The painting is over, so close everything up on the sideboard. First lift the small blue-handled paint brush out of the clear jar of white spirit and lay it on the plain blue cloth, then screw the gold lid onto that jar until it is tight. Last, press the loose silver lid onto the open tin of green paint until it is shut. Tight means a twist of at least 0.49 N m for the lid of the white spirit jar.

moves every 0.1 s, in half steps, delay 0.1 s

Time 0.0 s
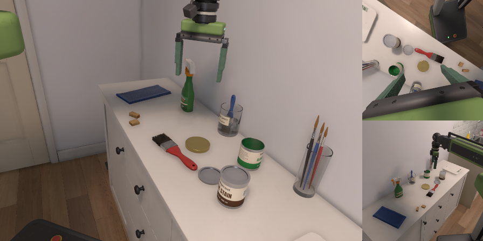C529 R518560425500600500405500531110e494493419

hold
R511500511502506495500
R524498525507518485500
R544494548514532474500
R562488569522546462500
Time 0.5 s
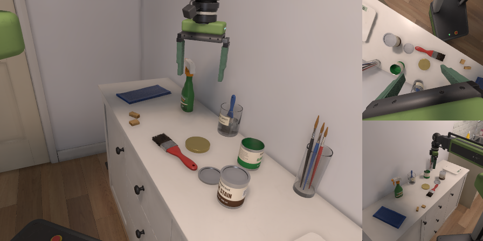C529 R519560426503600501406502533110e493493420

R573476586531554456500
R576466593538558454500
R573454597545556455500
R569442598552554457500
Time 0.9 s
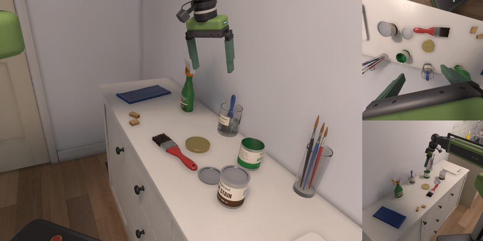C529 R531557440529595512423516562110e489493424

R560436591554550461500
R548434582552544468500
R535442566546534474500
R523452551536524482500
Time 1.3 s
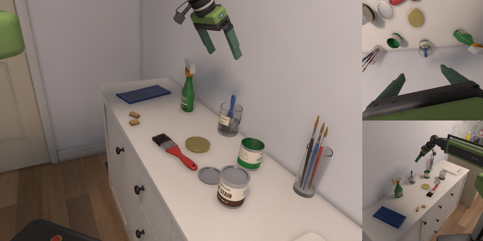C529 R541548454553581526446508584110e483493428

R514466531523514487500
R508480516
R503490507
R501496504502500499500
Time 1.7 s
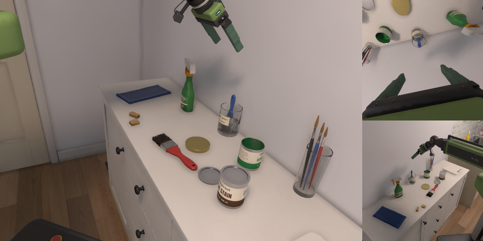C529 R543543460560573531454501589110e479493430

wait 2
R500500500
R500504500
R500512500e500512500
R500524500e500524500
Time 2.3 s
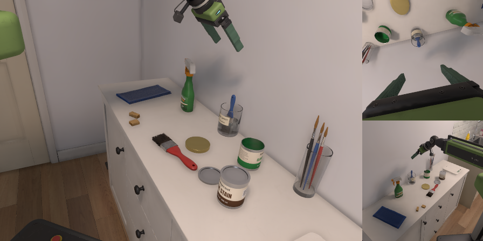C529 R543543460560573531454500589110e479494430

R500536500e500536500
R500546500e500546500
R500556500e503552501
R500566500e505558502
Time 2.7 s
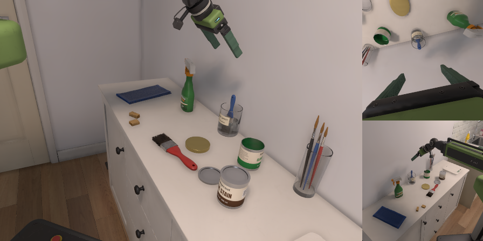C529 R543548460560573531454500589110e479498430

R500574500e508560504
R500572500e506560504
R500568500e503560501
R500568500e503560501
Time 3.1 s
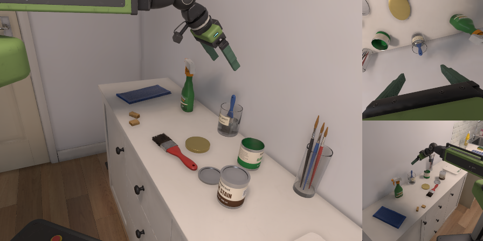C529 R543559460559574531454500589110e480508430

R500566500e501560502
R500566500e501560502
R500566500e500560500
R500566500e501560502
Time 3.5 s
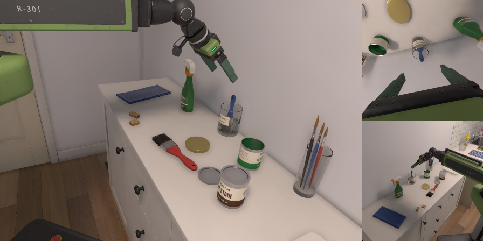C529 R543569460559574531454500589110e480518430

R500566500e501560502
R500566500e501560502
R500566500e501560502
R501566502e501560502
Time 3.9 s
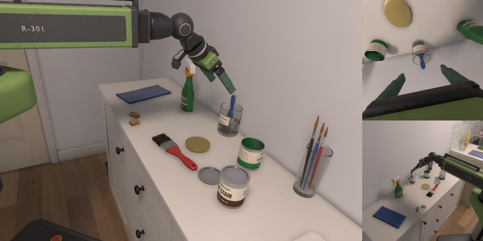C529 R543579460559574531454500589110e480528430

R501566502e501560502
R500568500e503560501
R500566500e500560500
R500568500e500560500
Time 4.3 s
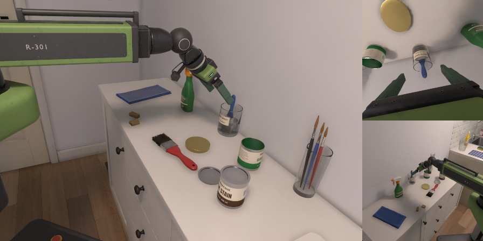C529 R543588460559574531454500589110e480538430

R500566500e501560502
R500566500e500560500
R500566500e500560500
R500566500e500560500
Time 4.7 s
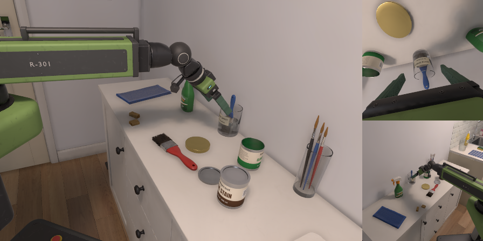C529 R543599460559574531454500589110e480548430

R500566500e500560500
R500562500e498560501
R500556500e495560498
R500546500e493552498
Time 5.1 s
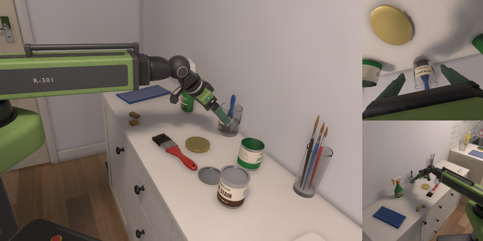C529 R543609460560574531454500589110e480558430

R500532500e495538498
R500518500e497520499
hold
hold
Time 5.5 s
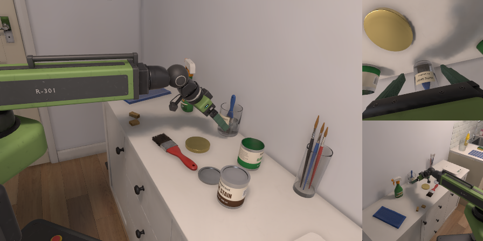C529 R543614460560573531454500589110e479565430

hold
R514500508
R530500517
R551500528
R564500534
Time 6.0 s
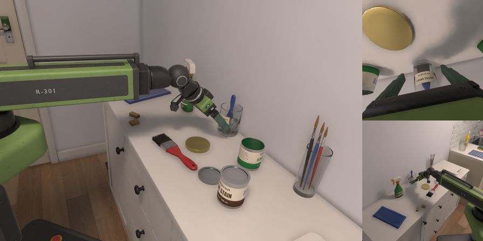C529 R544614460560573531454500589110e481565431

R567500537
R562500534
R548500527
R535498519
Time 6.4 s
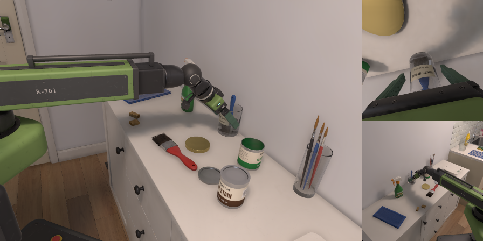C529 R555614466560573531454500589110e491565436

R521498509
R510498505
hold
R501500502500500500488
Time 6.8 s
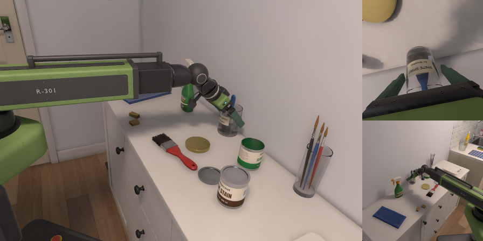C529 R560614468560573531454500589110e496565438

R500500500
hold
hold
R500500500500500500477
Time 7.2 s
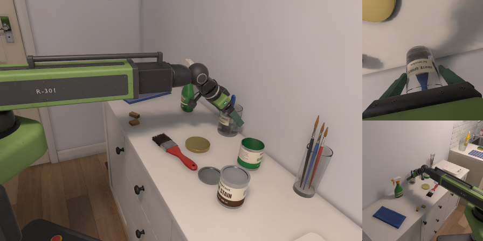C529 R560614469560573531454500589098e496565438

hold
hold
hold
hold
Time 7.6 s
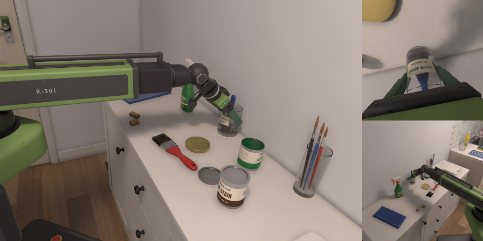C529 R560614468560573531454500589084e496565438

hold
R495500498
R490500495
R482500492
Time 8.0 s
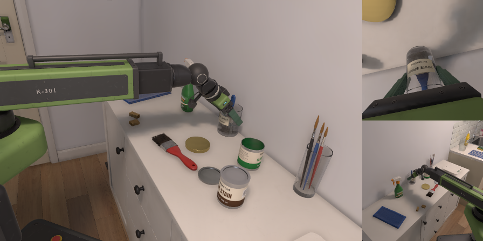C529 R559614468560573531454500589084e496565438

R476500488
R471500485
R470500483
R468500484
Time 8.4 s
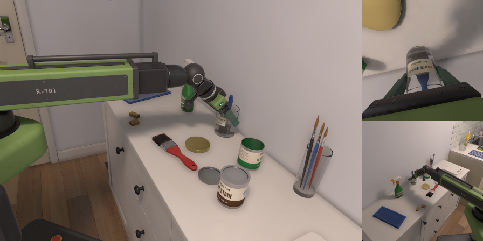C529 R556614466560573531454500589084e493565437

R470500483
R474500486
R479500489
hold
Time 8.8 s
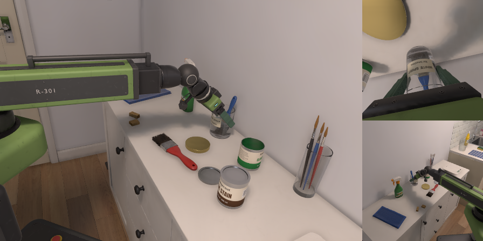C529 R551614464560573531454500589084e488565434

R492500496500500500520
hold
hold
hold
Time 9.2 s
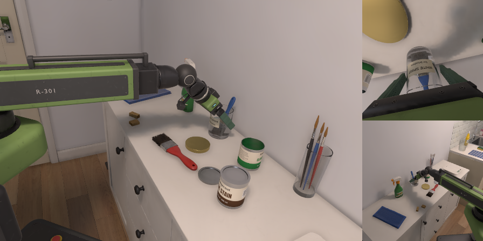C529 R550614463560573531454500589104e486565433

hold
hold
R501496502
R501486502e500488500
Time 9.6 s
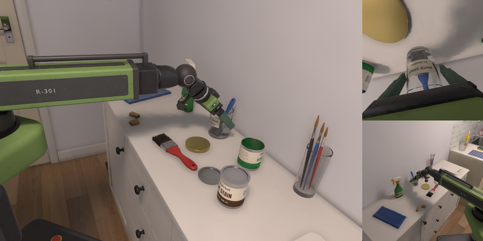C529 R550614463560573531454500589104e486565433

R500468500e498470501
R500448500e497454499
R500434500e494444496
R500426500e492440496
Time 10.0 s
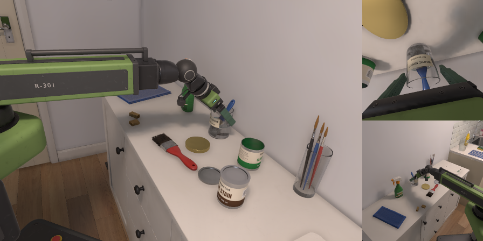C529 R550610463560573531454500589104e486561433

R500426500e492440496
R500436500e498440501
R500452500e505446502
hold
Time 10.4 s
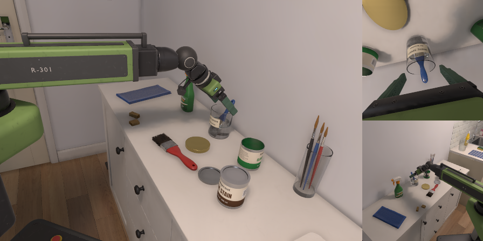C529 R550599463561572532454500589104e485551433

hold
hold
hold
R514506508499500503471
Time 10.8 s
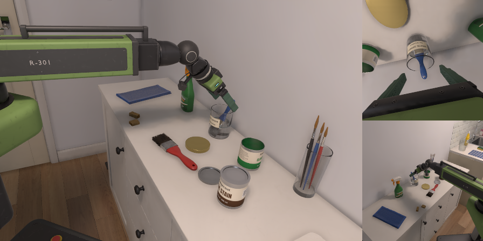C529 R550596463560573531454500589104e486547433

R529510515498502505460
R538510522498500505460
R538506522499500503460
R525502514500500500472
